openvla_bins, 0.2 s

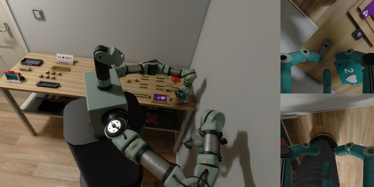R 270 273 833, -5 72 70, -68 48 -55, 36, tips 0 -26 133, 23 13 133, -23 13 133. L 335 44 1351, -6 72 69, -93 -28 22, 36, tips 0 26 133, 23 -13 132, -23 -13 133. Base. Camera 990, 5 -72 -69

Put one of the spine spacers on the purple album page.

128 128 128 128 128 128 66 128 128 128 128 128 128 128 128 128 129 129 129 128 127 127 65 128 128 128 128 128 128 128 128 128 128 128 128
